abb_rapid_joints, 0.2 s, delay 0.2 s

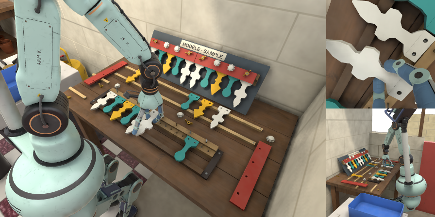R joints 33 5 134 8 36 -39, 238 -173 78, -7 2 -100, 100 0 -7, 70, tips 0 -95 140, 16 5 149, -16 6 150. Torso joints 184. Base. Camera -143 -540 676, 55 43 -71, 60 -80 -2
MoveAbsJ [32.9,5.2,133.9,7.5,36.0,-39.1], vmax, fine, tool0;
g_MoveTo 70.2;
Set_thumb [0.0,-95.5,140.4];
Set_index [15.9,5.2,149.3];
Set_middle [-16.2,5.8,149.5];
Set_torso [183.6];
Set_base [0.0,0.0,0.0];

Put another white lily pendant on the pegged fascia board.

MoveAbsJ [32.6,9.6,135.0,8.0,30.7,-39.6], vmax, fine, tool0;
g_MoveTo 55.4;
Set_index [2.9,3.9,144.7];
Set_middle [-3.2,4.3,144.9];
Set_base [0.0,-0.2,0.0];
